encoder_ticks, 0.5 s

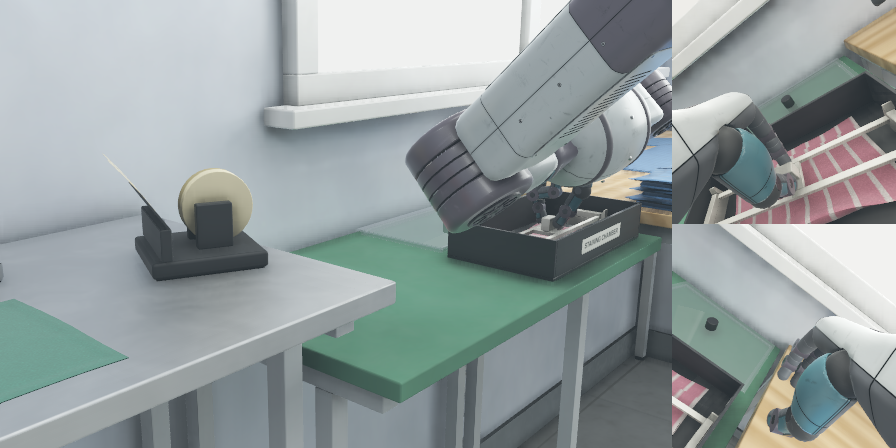R joints 15 40 24 118 50 -76 -4, 580 -508 157, 11 1 -99, 99 11 11, 41, tips 21 27 153, 30 89 155, 6 89 154. L joints 71 -4 -89 99 2 -108 94, 521 -294 58, 16 3 -99, -98 -11 -16, 3, tips 22 -41 153, 25 -71 155, 9 -56 78. Torso joints 481. Base. Camera -52 900 375, 64 -72 -25, -75 -67 0
2222,2506,2327,3395,2618,1185,2005,41,21,27,153,30,89,155,6,89,154,2860,2007,1030,3180,2074,814,3120,3,22,-41,153,25,-71,155,9,-56,78,481,0,0,2048

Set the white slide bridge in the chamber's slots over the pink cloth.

2222,2506,2327,3395,2618,1185,2005,41,22,27,153,30,89,155,6,89,154,2862,2006,1034,3185,2076,808,3117,5,22,-38,153,25,-72,155,9,-56,78,481,0,0,2048
